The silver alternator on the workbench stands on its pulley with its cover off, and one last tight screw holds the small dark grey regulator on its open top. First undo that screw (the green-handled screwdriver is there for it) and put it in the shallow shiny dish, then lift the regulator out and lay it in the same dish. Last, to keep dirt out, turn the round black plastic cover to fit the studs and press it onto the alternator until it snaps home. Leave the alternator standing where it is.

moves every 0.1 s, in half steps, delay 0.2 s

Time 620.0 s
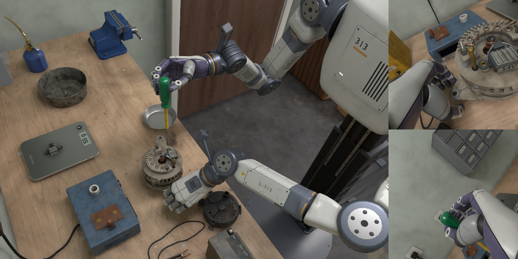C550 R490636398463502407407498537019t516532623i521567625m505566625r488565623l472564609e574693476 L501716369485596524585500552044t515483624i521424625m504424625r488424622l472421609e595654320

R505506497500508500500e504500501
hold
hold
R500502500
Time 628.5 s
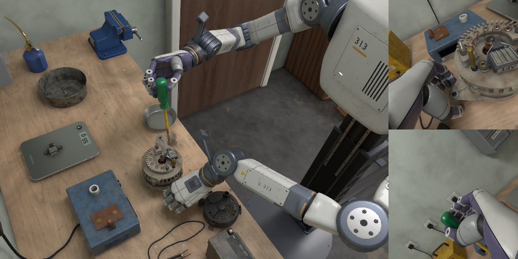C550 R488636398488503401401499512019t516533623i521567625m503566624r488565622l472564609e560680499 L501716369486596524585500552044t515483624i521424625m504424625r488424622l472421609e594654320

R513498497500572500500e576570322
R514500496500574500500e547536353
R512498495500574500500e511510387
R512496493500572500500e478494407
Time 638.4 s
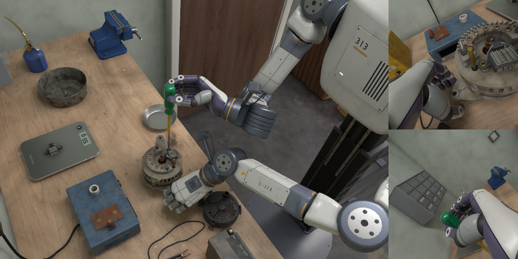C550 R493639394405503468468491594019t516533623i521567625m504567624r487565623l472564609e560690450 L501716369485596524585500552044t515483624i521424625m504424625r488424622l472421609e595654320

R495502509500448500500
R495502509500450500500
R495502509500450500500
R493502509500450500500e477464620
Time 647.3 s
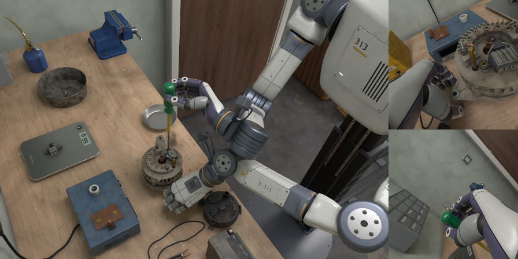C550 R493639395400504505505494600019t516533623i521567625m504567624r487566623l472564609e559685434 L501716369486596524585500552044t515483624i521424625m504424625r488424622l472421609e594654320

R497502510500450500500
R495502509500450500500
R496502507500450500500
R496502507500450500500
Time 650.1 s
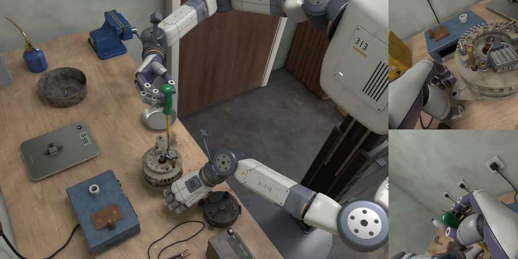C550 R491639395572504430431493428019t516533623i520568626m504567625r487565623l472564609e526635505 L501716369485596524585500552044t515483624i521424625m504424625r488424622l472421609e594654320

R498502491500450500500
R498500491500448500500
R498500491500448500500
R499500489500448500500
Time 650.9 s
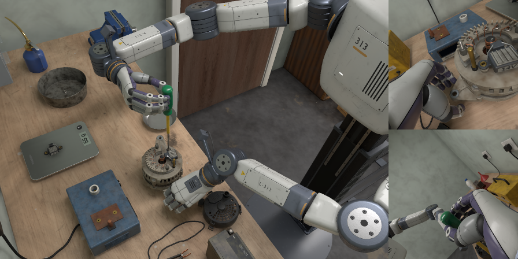C550 R490639394599503488488494401019t516533623i520568626m504567625r487565623l472564609e513636468 L501716369486596524585500552044t515483624i521424625m504424625r488424622l472421609e594653320

R501484502500494500500
R498480506500508500500
R497482510500520500500t500525489i500486496
R499490510500532500500e505498601
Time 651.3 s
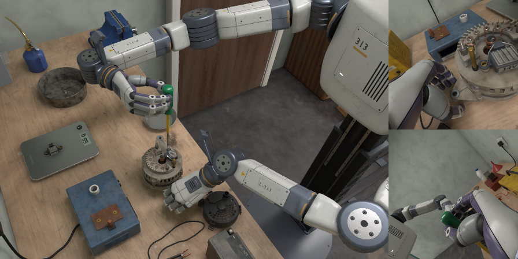C550 R491638394600504502502494400019t516533623i520568626m504567625r487565623l472564609e512633457 L501716369486596524585500552044t515483624i521424625m504424625r488424622l472421609e594654320

R501496511500544500500e515498627
R501500513500558500500e530500647
R503500513500570500500e547500658
R504498514500576500500
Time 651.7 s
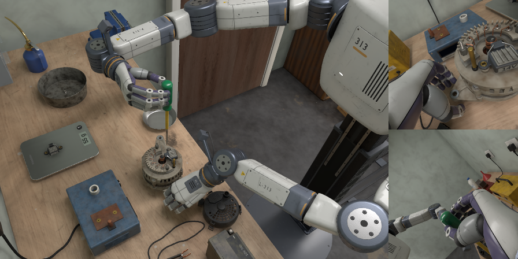C550 R490635395598504482483494402019t516533623i520568626m504567625r487565623l472564609e513633474 L501716369486596524585500552044t515483624i521424625m504424625r488424622l472421609e594654320

R509498513500576500500
R509500511500576500500
R510500509498574499500
R508500508500562500500
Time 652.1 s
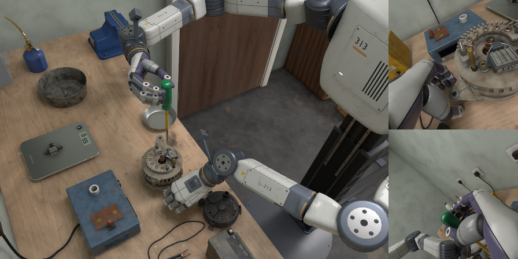C550 R490635396575504434434494425019t516533623i520568626m504567625r487565623l472564609e527631508 L501716369485596524585500552044t515483624i521424625m504424625r488424622l472421609e594654320

R507500506501548498500
R505500504501542498500
R506502502500540500500
R508502500500536500500
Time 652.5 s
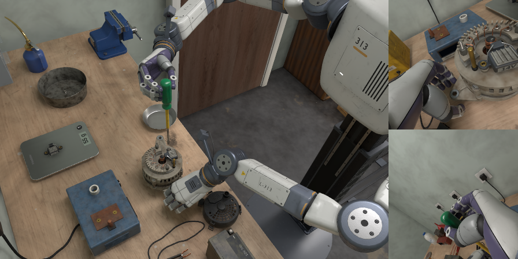C550 R491635396547503412412493453019t516533623i520568626m504567625r487565623l472564609e534629518 L501716369485596524585500552044t515483624i521424625m504424625r488424622l472421609e595654320

R508502500500534500500
R506500502500534500500
R505500504500536500500e540594484
R506498502500548500500
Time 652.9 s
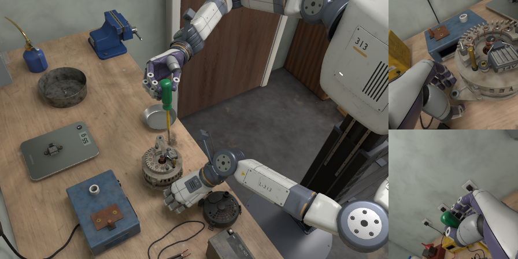C550 R491635396520504402402494480019t516533623i520568626m504567625r487565623l472564609e543644520 L501716369486596524585500552044t515483624i521424625m504424625r488424622l472421609e594654320

R508498500500562500500
R511498499500572500500e559660386
R514498496498576499500e553646355
R512496493498574501500
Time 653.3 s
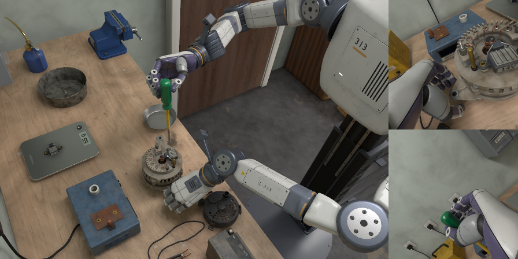C550 R491636397485505401401494515019t516533623i520568626m504567625r487565623l472564609e553670508 L501716369486596524585500552044t515483624i521424625m504424625r488424622l472421609e594654320

R511498491498574501500
R511498489500574500500e540570318
R513498485500574500500t499524489r500495498e519536333
R511494482500574500500e491506352
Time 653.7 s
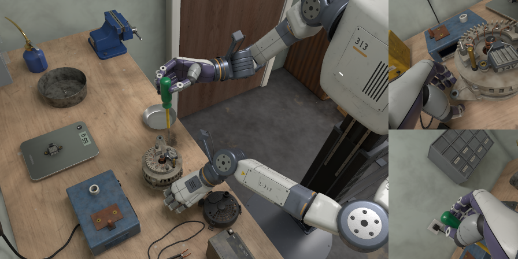C550 R491636397443504418418494557019t516533623i520568626m504567625r487565623l472564609e561687484 L501716369486596524585500552044t515483624i521424625m504424625r488424622l472421609e594654320

R509494482499574502500e474486370
R507494481499574502500e476476371
R505496481501572502500e485472373
R505496481501564502500e491468390
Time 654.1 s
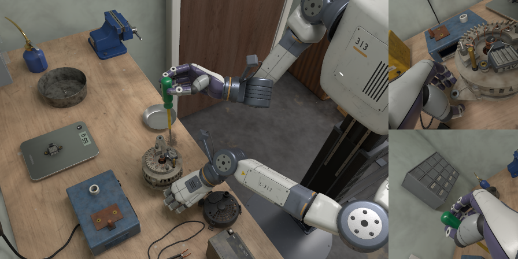C550 R492636397410505456456495590019t516533622i520568626m504567624r487565622l472564609e561691455 L501716369485596524585500552044t515483624i521424625m504424625r488424622l472421609e594653320

R505500483501554502500e481464418
R506502487499542502500e478468444
R503506490500530500500e479474463
R502506494500516500500
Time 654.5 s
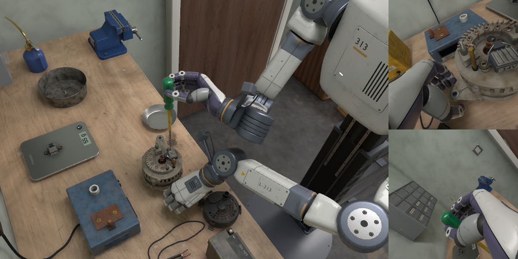C550 R493636396400504503503494600019t516533622i520568626m504567624r487565622l472564609e557683431 L501716369485596524585500552044t515483624i521424625m504424625r488424622l472421609e594653320

R501506498
hold
hold
hold
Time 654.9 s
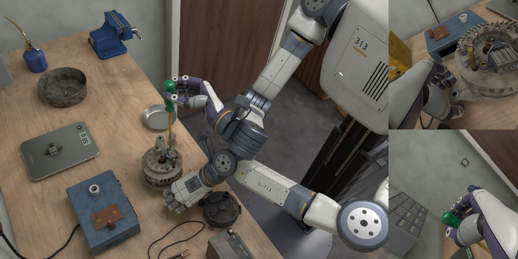C550 R493637395401504514514494599019t516533622i520568626m504567624r487565622l472564609e556682429 L501716369486596524585500552044t515483624i521424625m504424625r488424622l472421609e594653320

hold
R497500503
R494500507
R494500507500502500500
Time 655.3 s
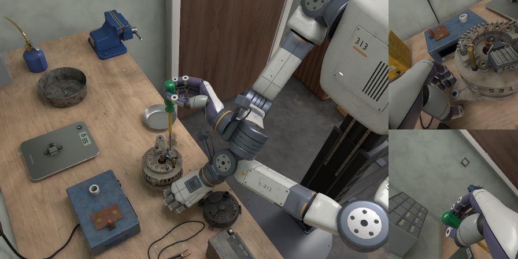C550 R493638395401504514513494599019t516533622i520568626m504567624r487565622l472564609e556682429 L501716369486596524585500552044t515483624i521424625m504424625r488424622l472421609e594654320

R496500505
hold
hold
R500500500
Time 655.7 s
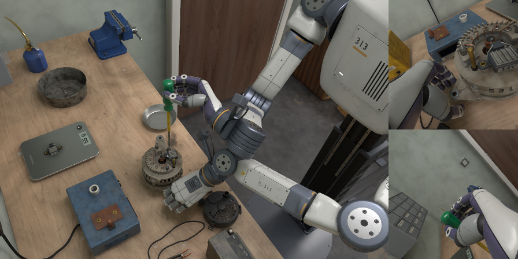C550 R492638396401504514514494599019t516533622i520568626m504567624r487565622l472564609e556682430 L501716369486596524585500552044t515483624i521424625m504424625r488424622l472421609e594653320

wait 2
R498502501
hold
R498502501
R498502501
hold
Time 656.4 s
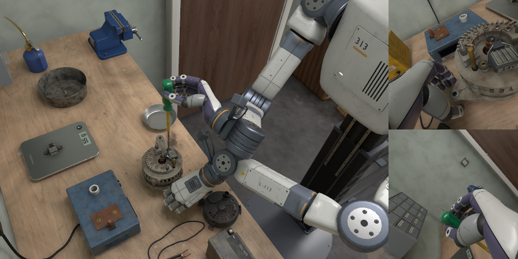C550 R491638397401504514514494599019t516533622i520568626m504567624r487565622l472564609e556682430 L501716369486596524585500552044t515483624i521424625m504424625r488424622l472421609e594653320

R498502499
R498504499
hold
R500506500t498524490i501485495r501496499
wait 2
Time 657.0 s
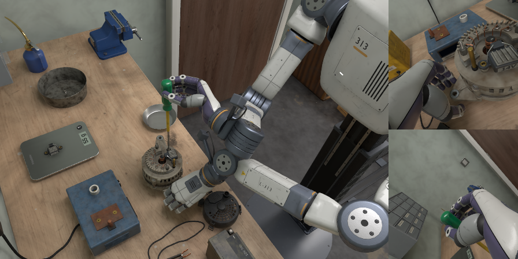C550 R491638397401504514514494599019t516533622i521568626m504567624r487565622l472564609e556682430 L501716369485596524585500552044t515483624i521424625m504424625r488424622l472421609e594653320

R498504499
hold
R498502499
R500498500
R500496500
hold
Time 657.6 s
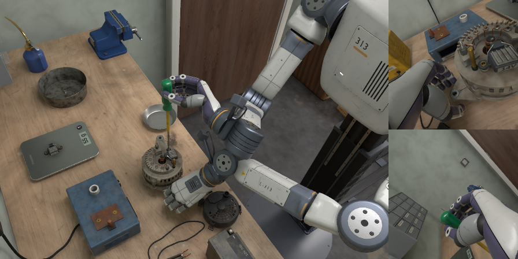C550 R491638397401504514514494599019t517533623i522568625m504567624r487565622l472564609e556682430 L501716369485596524585500552044t515483624i521424625m504424625r488424622l472421609e594654320

Ri499487496
hold
hold
hold
R505498491500496500500
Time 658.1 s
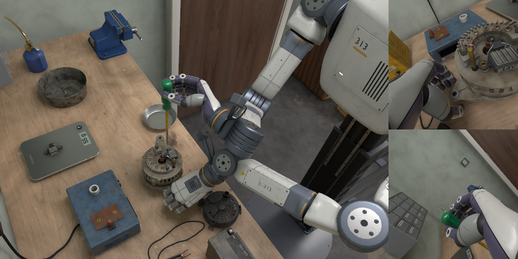C550 R491638397401504514514494599019t515533623i522567625m504567624r487566623l472564609e556682430 L501716369485596524585500552044t515483624i521424625m504424625r488424622l472421609e594653320

R509498484500492500500
R509498482t501525489e497498497
R506500487e490496499
hold
hold
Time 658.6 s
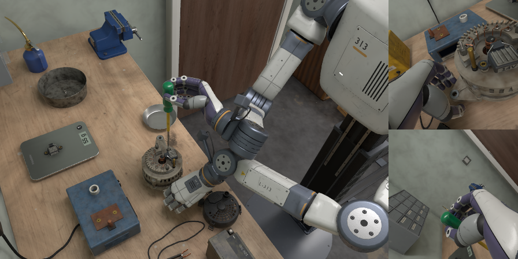C550 R492638394401504511511494599019t515533623i522567625m504567624r487566623l472564609e556682430 L501716369486596524585500552044t515483624i521424625m504424625r488424622l472421609e594654320

hold
hold
hold
hold
R499500502
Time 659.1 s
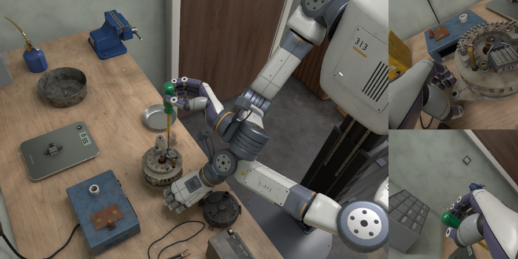C550 R493638394401504511511494599019t515533623i522567625m504567624r487566623l472564609e555682430 L501716369485596524585500552044t515483624i521424625m504424625r488424622l472421609e594654320

R499502504
hold
R498502499
R498502499
hold
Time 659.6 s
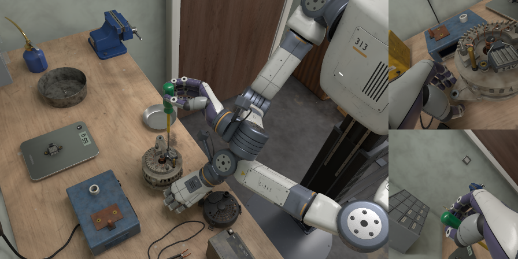C550 R492638394401504511511494599019t515533623i522567625m504567624r487566623l472564609e555682430 L501716369486596524585500552044t515483624i521424625m504424625r488424622l472421609e594654320

R500504500t502525489
hold
hold
hold
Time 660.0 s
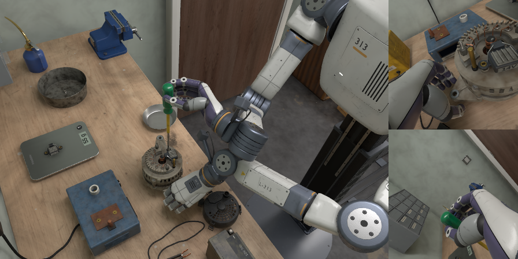C550 R492639394401504511511494599019t516533623i522567625m504567624r487566623l472564609e555682430 L501716369486596524585500552044t515483624i521424625m504424625r488424622l472421609e594654320

R500500500500490500500e516512509
R499502502500478500500e530524521
R500502506500464500500
R502502509500454500500
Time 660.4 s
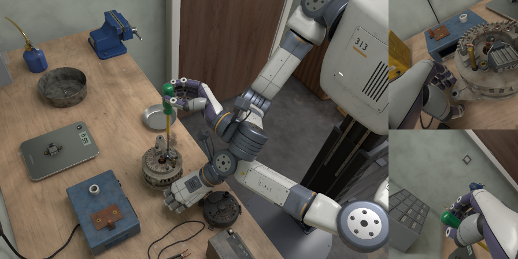C550 R492639394400504507506494600019t516533623i522567625m504567624r487566623l472564609e558684432 L501716369486596524585500552044t515483624i521424625m504424625r488424622l472421609e594654320

R499500510500448500500e503524586
R499500510500448500500e492516597
R498500508500448500500e489510601
R498502508500448500500e502512596
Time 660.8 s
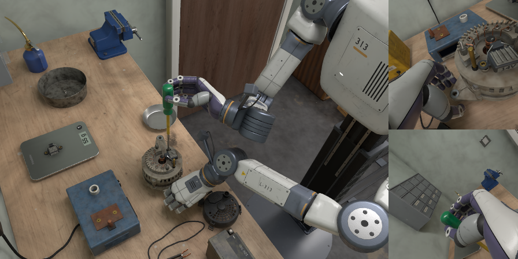C550 R492639394403504476475494597019t516533623i522568625m504567624r487566623l472564609e559689447 L501716369485596524585500552044t515483624i521424625m504424625r488424622l472421609e594653320

R498502508500446500500e508508600
R500500508500448500500e500496606
R498500508500448500500e487482615
R493502509500448500500e481468621
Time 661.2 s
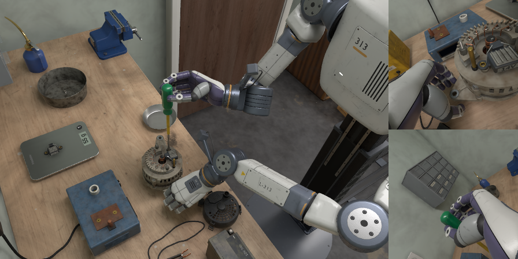C550 R492639394418504443443494582019t517533623i522568625m504567624r487566623l472564609e559690467 L501716369485596524585500552044t515483624i521424625m504424625r488424622l472421609e594654320

R493500509500448500500e478456625
R494500507500448500500e476442624
R494500507500446500500e475430622
R492500506500446500500e474418615
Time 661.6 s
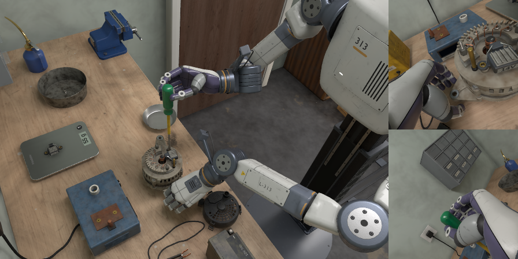C550 R492639394440504420420494560019t517533623i522568625m504567624r487565623l472564609e556685484 L501716369485596524585500552044t515483624i521424625m504424625r488424622l472421609e595653320

R490500506500448500500e475408605
R490500506500448500500e474400592
R490500506500448500500e473398575
R489500503500448500500
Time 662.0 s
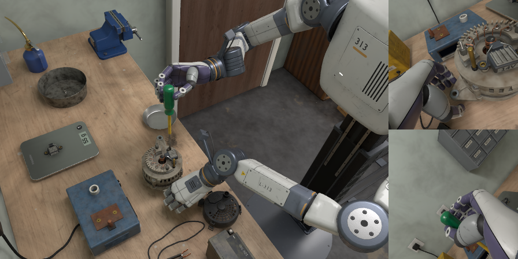C550 R493639394477504403403494523019t517533623i522568625m504567624r487565623l472564609e550665511 L501716369485596524585500552044t515483624i521424625m504424625r488424622l472421609e594654320

R487500503500448500500
R487500501500448500500
R487500503502448501500
R487500503502450501500
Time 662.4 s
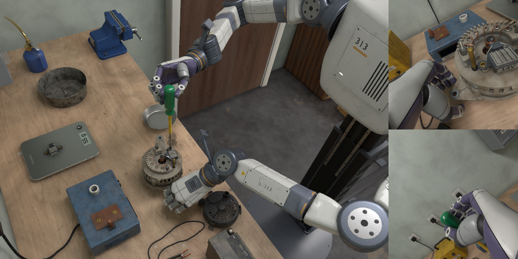C550 R493639395508504400401494492019t517533623i522568625m504567624r487565623l472564609e546650519 L501716369485596524585500552044t515483624i521424625m504424625r488424622l472421609e594654320

R486498504500450500500
R487500503500450500500e459474468
R490500499502448501500
R493502496502446501500
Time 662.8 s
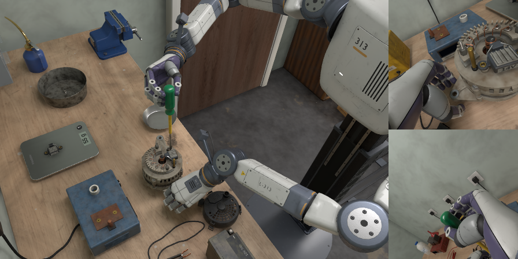C550 R492639395546503411411494454019t517533623i522568625m504567624r487565623l472564609e534632517 L501716369485596524585500552044t515483624i521424625m504424625r488424622l472421609e594654320

R493500496502448501500
R493502494500448500500
R493500494500448500500
R496500493500446500500
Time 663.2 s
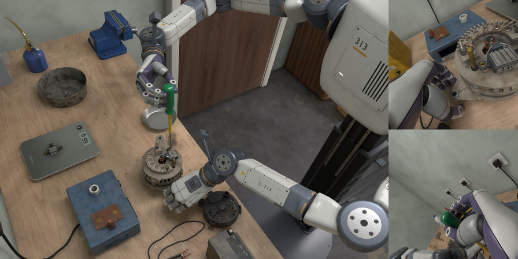C550 R492639396574504433433494426019t517533623i522568625m504567624r487565623l472564609e525635505 L501716369486596524585500552044t515483624i521424625m504424625r488424622l472421609e594654320

R496498493499446502500
R498498493499446502500
R496498491499448502500t501524490i498486496r500495498
R498500491500448500500
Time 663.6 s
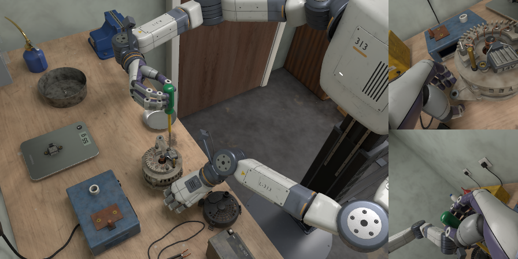C550 R491639396593504464464494407019t517533622i522568625m504567624r487565623l472564609e517637485 L501716369486596524585500552044t515483624i521424625m504424625r488424622l472421609e594654320

R500500492500456500500
R502498494500466500500
R501490498498480499500
R500484500
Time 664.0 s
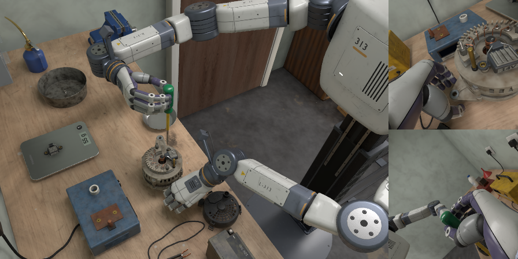C550 R491639395600504492492495400019t517533623i520568625m504566624r487564622l472564609e512635467 L501716369486596524585500552044t515483624i521424625m504424625r488424622l472421609e594654320

R501480504499506502500
R500482508499518502500t500524490i500485496r501497499
R501490511500532500500e506498597
R501496511498542499500e517496617
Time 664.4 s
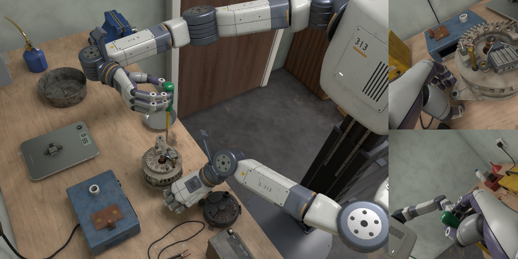C550 R491636395600505498498494400019t517533623i520568625m504566624r487564622l472564609e512633465 L501716369486596524585500552044t515483624i521424625m504424625r488424622l472421609e594654320

R503500511500556500500
R505500512500568500500
R507498510500574500500
R509498511500576500500
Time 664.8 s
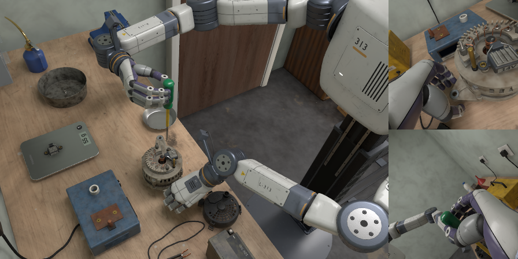C550 R491635396596505473473493404019t517533623i520568625m504566624r487565622l472564609e515633483 L501716369486596524585500552044t515483624i521424625m504424625r488424622l472421609e594654320

R510500509498576499500
R510500507498574499500
R509500505501562498500t499524490r500497499
R508500502501548498500
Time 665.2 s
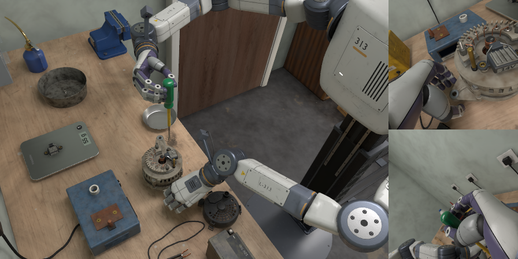C550 R492635396567504426426493433019t517533623i520568625m504566624r487565622l472564609e530629514 L501716369485596524585500552044t515483624i521424625m504424625r488424622l472421609e594654320

R506500502500540500500
R506502500500538500500
R509502498500536500500
R509502498500534500500
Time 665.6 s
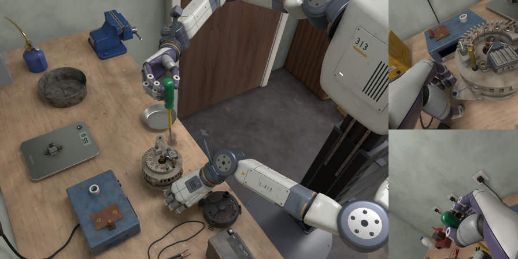C550 R492635396541504409409493458019t516533623i520568625m504566624r487565622l472564609e536629520 L501716369485596524585500552044t515483624i521424625m504424625r488424622l472421609e595654320

R506502502500534500500
R503500503500536500500
R506500500500546500500e551626458
R509498498498560499500
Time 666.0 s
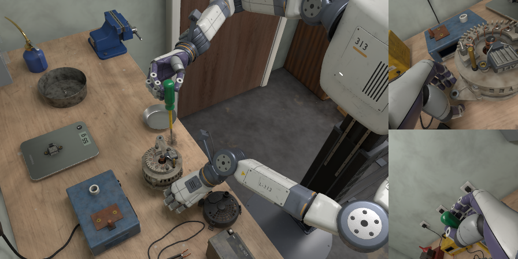C550 R493635396515504401401493484019t516533623i520568625m504566624r487565622l472564609e545648520 L501716369486596524585500552044t515483624i521424625m504424625r488424622l472421609e594654320

R509498496498570499500e562664382
R510498494498574499500e561652349
R511496491498574501500e554624328
R510496488498576501500e553598316
